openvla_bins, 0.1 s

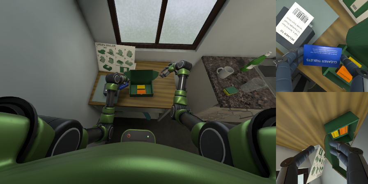R 227 -177 877, -62 29 73, -33 75 -58, 39, tips 0 -28 146, 12 28 146, -12 28 146. L -142 -67 864, -13 26 96, 83 -50 25, 91, tips 0 55 146, 12 -53 147, -12 -54 147. Base. Camera 864, 0 -47 -88

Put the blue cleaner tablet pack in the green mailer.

128 128 128 128 128 128 79 128 128 128 128 128 128 128 128 128 149 128 130 129 135 143 154 128 128 128 128 128 128 128 128 128 128 128 128
